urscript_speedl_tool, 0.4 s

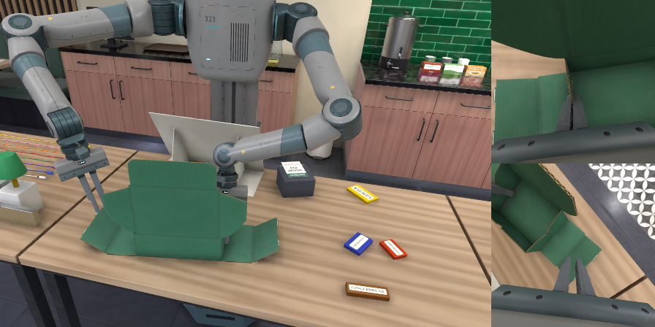R -406 611 819, 21 98 -4, -85 15 -51, 13. L -40 705 795, -2 94 -34, -100 0 5, 2. Base. Camera 724, 2 48 87, 100 -4 0

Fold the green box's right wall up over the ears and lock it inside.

speedl(in_tool([-0.030, 0.143, 0.050, 0.07, 0.19, 0.96]), a=5) # right
rq_move(229) # right
speedl(in_tool([-0.007, 0.000, 0.014, 0.00, 0.00, 0.00]), a=5) # left
rq_move(255) # left
set_base([0.000, 0.000, 0.000])
